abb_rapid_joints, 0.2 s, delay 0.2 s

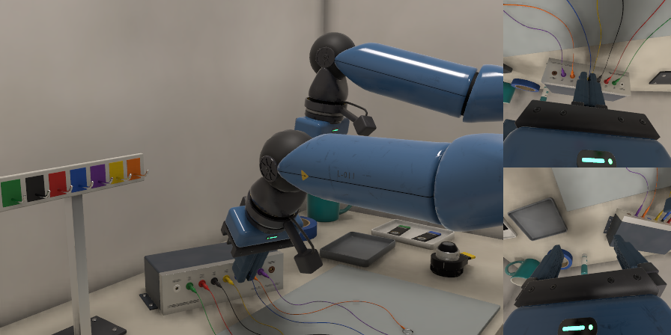R joints -9 24 80 -3 -96 13, 609 -143 954, 16 -2 -99, 8 100 -1, 94. L joints -14 13 75 8 -54 -15, 612 51 866, 51 -25 -82, 44 90 0, 5. Torso joints 781. Camera 158 650 1168, 58 -79 -19, -81 -59 0
T_ROB_R: MoveAbsJ [-9.1,24.4,80.5,-2.8,-96.0,13.1], vmax, fine, tool0;
T_ROB_R: g_MoveTo 94.0;
T_ROB_L: MoveAbsJ [-14.4,12.5,75.4,8.4,-53.9,-14.6], vmax, fine, tool0;
T_ROB_L: g_MoveTo 4.5;
Set_torso [780.6];

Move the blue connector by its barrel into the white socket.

T_ROB_R: MoveAbsJ [-10.8,22.5,80.2,-4.1,-90.2,16.9], vmax, fine, tool0;
T_ROB_L: MoveAbsJ [-7.7,15.1,72.3,13.0,-54.7,-22.9], vmax, fine, tool0;
T_ROB_L: g_MoveTo 0.0;
